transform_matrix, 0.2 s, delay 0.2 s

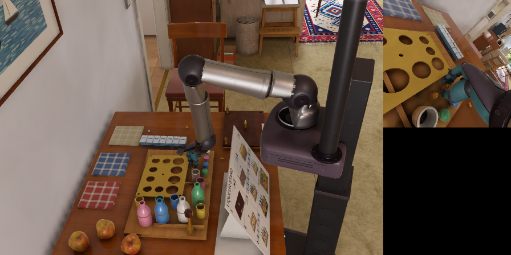R 474 -26 41, 0 0 -100, 73 -69 0, 11, tips 15 32 124, 24 56 126, 6 59 126, -10 40 66, -22 40 59. Base. Camera -72 1106 1200, 34 -72 -61, -92 -38 -7
matrix: 0.685 0.728 -0.002 0.474 0.728 -0.685 0.002 -0.026 0.000 -0.003 -1.000 0.041; gripper: 0.011; thumb: 0.015 0.032 0.124; index: 0.024 0.056 0.126; middle: 0.006 0.059 0.126; ring: -0.010 0.040 0.066; little: -0.022 0.040 0.059
base: 0.000 0.000 0.000

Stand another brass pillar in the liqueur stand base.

matrix: 0.685 0.728 -0.001 0.474 0.728 -0.685 0.001 -0.026 0.000 -0.002 -1.000 0.041; gripper: 0.000; thumb: 0.015 0.037 0.124; index: 0.024 0.050 0.126; middle: 0.006 0.054 0.125
